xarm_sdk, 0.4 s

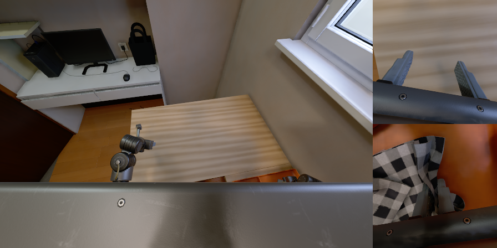R 174 -561 18, -4 -1 -100, 100 -4 -4, 11. L 419 234 146, 42 -3 -91, -17 -98 -5, 70. Base. Head 0 58. Camera 119 1 844, 53 0 -85, 0 -100 0
right.set_servo_cartesian([173.6, -561.4, 17.6, -177.8, 0.5, 88.0])
right.set_gripper_position(84)
left.set_servo_cartesian([419.4, 233.9, 145.8, -177.0, -24.6, -11.3])
left.set_gripper_position(541)
base.move(0.0, 0.0, 0.0)
head.move(0.0, 58.1)

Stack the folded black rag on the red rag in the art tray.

right.set_servo_cartesian([169.3, -560.7, 15.5, -177.5, 0.4, 88.0])
right.set_gripper_position(29)
left.set_servo_cartesian([419.4, 233.4, 145.9, -176.9, -24.6, -11.4])
